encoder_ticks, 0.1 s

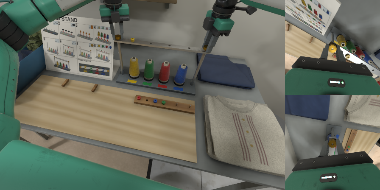R joints 110 21 -102 72 109 -90 117, 695 -96 238, 0 0 -100, -93 -37 0, 25. L joints 100 40 -85 79 -85 103 -115, 678 294 238, 0 0 -100, 43 -90 0, 25. Torso joints 549. Base. Head 15 50. Camera 131 38 538, 62 15 -77, 25 -97 1
3295,2291,882,2862,3290,1022,3377,25,3188,2505,1080,2949,1078,3220,743,25,549,0,0,2048,2216,2614

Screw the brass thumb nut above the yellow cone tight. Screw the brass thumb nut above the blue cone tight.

3310,2287,854,2862,3313,1041,3687,0,3182,2503,1088,2948,1071,3225,426,0,550,0,0,2048,2214,2613
